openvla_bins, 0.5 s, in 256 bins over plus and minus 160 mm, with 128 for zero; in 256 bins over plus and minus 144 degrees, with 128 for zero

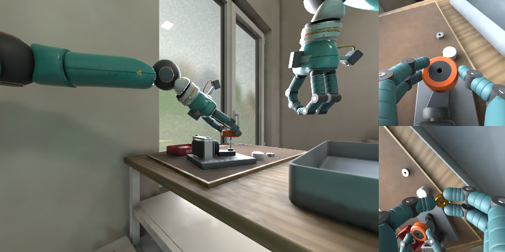R 264 -28 336, 3 95 30, -5 30 -95, 9, tips 0 -16 129, 12 10 131, -12 10 130. L 121 10 427, 76 57 30, 28 14 -95, 43, tips 0 31 146, 12 -25 146, -12 -33 147. Base. Head 8 0. Camera 114, 0 -100 0

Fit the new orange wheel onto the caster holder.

128 128 128 128 128 128 13 128 128 128 128 128 128 128 128 128 128 137 128 128 128 128 59 128 132 129 128 126 129 128 125 128 128 128 128 128 128
